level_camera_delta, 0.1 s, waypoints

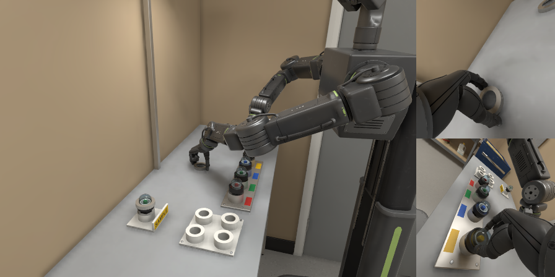R 174 476 1069, -1 100 0, -62 0 -79, 19, tips 13 17 104, 13 60 105, 6 37 53, -9 35 47, -18 35 43. L -27 535 1055, 0 100 0, 70 0 -71, 66, tips 13 0 105, 20 -79 105, 5 -78 105, -8 -34 55, -19 -33 50. Base. Camera 547, 0 37 93, 100 -1 0

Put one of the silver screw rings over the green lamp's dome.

R500500500500500500486t500501500i500499500m500500500r500501500l501499500 L500500500500501500485t500491500i500510500m500510500l501500500 B500500500
